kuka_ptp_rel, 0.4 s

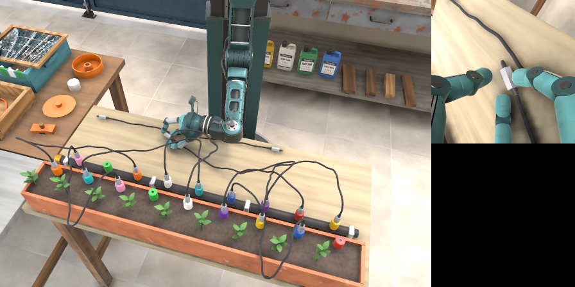R joints 6 -1 78 -87 -100 -77, 292 -241 21, -21 -73 -65, 18 62 -76, 27, tips 0 -23 153, 18 10 152, -20 11 152. Torso joints 715. Base. Camera 1106 -78 982, -63 0 -78, 0 100 0

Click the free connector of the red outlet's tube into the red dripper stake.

PTP_REL {A1 0.17, A2 0.75, A3 -1.34, A4 0.21, A5 -1.07, A6 0.63}
GRIP(12.9)
SET_thumb({thumb_x 0.0, thumb_y 8.3, thumb_z -3.2})
SET_index({index_x -10.3, index_y -6.9, index_z -4.6})
SET_middle({middle_x 9.6, middle_y -5.9, middle_z -4.4})
